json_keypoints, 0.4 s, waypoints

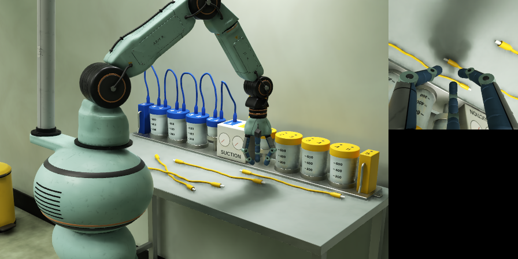R 473 -200 83, -1 -4 -100, -8 100 -4, 32, tips 0 -33 146, 17 10 147, -17 10 147. Base. Camera -986 -1175 676, 73 63 -27, 65 -76 0
{"arm": {"points": [474.2, -194.7, 203.1, 474.8, -225.4, 84.3, 470.8, -173.8, 82.2], "thumb": [0.0, -33.1, 146.4], "index": [16.7, 9.7, 146.7], "middle": [-16.7, 9.7, 146.6]}, "base": [0.0, 0.0, 0.000]}

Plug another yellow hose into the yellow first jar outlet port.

{"arm": {"points": [474.3, -193.0, 173.2, 474.9, -223.7, 54.4, 470.9, -172.1, 52.3], "thumb": [0.0, -33.5, 146.2], "index": [16.6, 9.1, 146.6], "middle": [-16.5, 9.9, 146.3]}}
